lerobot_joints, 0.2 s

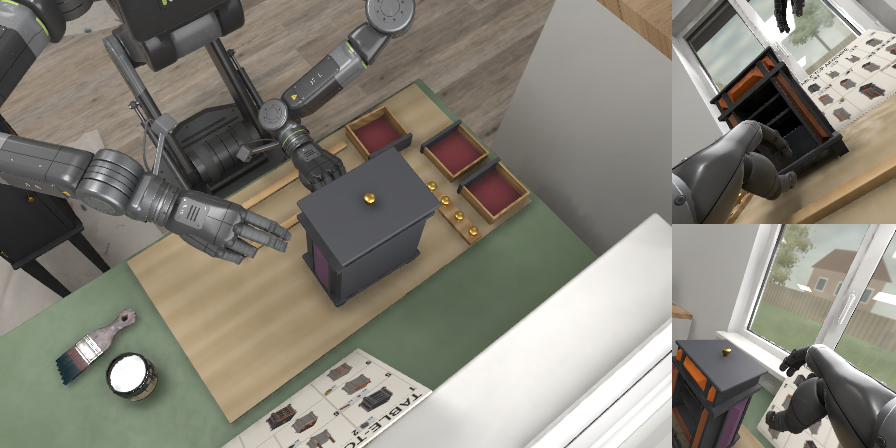R joints 98 58 -85 94 93 -26 17, 619 -190 1088, 35 49 -80, 80 30 53, 60, tips 15 9 125, 24 84 125, 7 84 126, -10 40 66, -22 39 59. L joints 75 14 -117 98 -23 -92 116, 545 -11 838, 79 -4 -62, -62 3 -79, 20, tips 15 -29 124, 24 -65 125, 7 -65 126, -10 -40 66, -22 -39 60. Torso joints 254. Base. Camera 967 -325 1887, -34 26 -90, 59 81 1
{"right_j1.pos": 97.6, "right_j2.pos": 58.0, "right_j3.pos": -85.1, "right_j4.pos": 94.4, "right_j5.pos": 93.5, "right_j6.pos": -26.0, "right_j7.pos": 16.6, "right_grip.pos": 63, "right_thumb_x.pos": 14.5, "right_thumb_y.pos": 9.0, "right_thumb_z.pos": 124.7, "right_index_x.pos": 23.7, "right_index_y.pos": 84.4, "right_index_z.pos": 125.5, "right_middle_x.pos": 6.8, "right_middle_y.pos": 83.9, "right_middle_z.pos": 125.6, "right_ring_x.pos": -9.7, "right_ring_y.pos": 40.4, "right_ring_z.pos": 66.0, "right_little_x.pos": -21.7, "right_little_y.pos": 39.3, "right_little_z.pos": 59.2, "left_j1.pos": 75.3, "left_j2.pos": 13.7, "left_j3.pos": -116.8, "left_j4.pos": 98.4, "left_j5.pos": -23.4, "left_j6.pos": -91.7, "left_j7.pos": 116.5, "left_grip.pos": 21, "left_thumb_x.pos": 14.7, "left_thumb_y.pos": -29.4, "left_thumb_z.pos": 124.5, "left_index_x.pos": 23.5, "left_index_y.pos": -64.7, "left_index_z.pos": 125.0, "left_middle_x.pos": 6.7, "left_middle_y.pos": -64.9, "left_middle_z.pos": 125.6, "left_ring_x.pos": -9.9, "left_ring_y.pos": -39.9, "left_ring_z.pos": 65.9, "left_little_x.pos": -21.6, "left_little_y.pos": -39.1, "left_little_z.pos": 59.5, "t1.pos": 254.5, "forward.pos": 0.0, "left.pos": 0.0, "turn_left.pos": 0.0}

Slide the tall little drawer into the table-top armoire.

{"right_j1.pos": 97.4, "right_j2.pos": 58.0, "right_j3.pos": -85.2, "right_j4.pos": 94.4, "right_j5.pos": 93.4, "right_j6.pos": -25.9, "right_j7.pos": 16.6, "right_grip.pos": 63, "right_thumb_x.pos": 14.5, "right_thumb_y.pos": 9.1, "right_thumb_z.pos": 124.8, "right_index_x.pos": 23.6, "right_index_y.pos": 84.5, "right_index_z.pos": 125.5, "right_middle_x.pos": 6.8, "right_middle_y.pos": 84.0, "right_middle_z.pos": 125.6, "right_ring_x.pos": -9.7, "right_ring_y.pos": 40.4, "right_ring_z.pos": 66.1, "right_little_x.pos": -21.5, "right_little_y.pos": 39.2, "right_little_z.pos": 58.8, "left_j1.pos": 79.0, "left_j2.pos": 16.8, "left_j3.pos": -115.0, "left_j4.pos": 106.5, "left_j5.pos": -17.2, "left_j6.pos": -93.1, "left_j7.pos": 112.9, "left_grip.pos": 21, "left_thumb_x.pos": 14.6, "left_thumb_y.pos": -29.5, "left_thumb_z.pos": 124.5, "left_index_x.pos": 22.8, "left_index_y.pos": -65.0, "left_index_z.pos": 125.0, "left_middle_x.pos": 6.7, "left_middle_y.pos": -64.7, "left_middle_z.pos": 125.6, "left_ring_x.pos": -9.9, "left_ring_y.pos": -39.9, "left_ring_z.pos": 65.8, "left_little_x.pos": -21.4, "left_little_y.pos": -39.1, "left_little_z.pos": 59.5, "t1.pos": 255.8, "forward.pos": 0.0, "left.pos": 0.0, "turn_left.pos": 0.0}
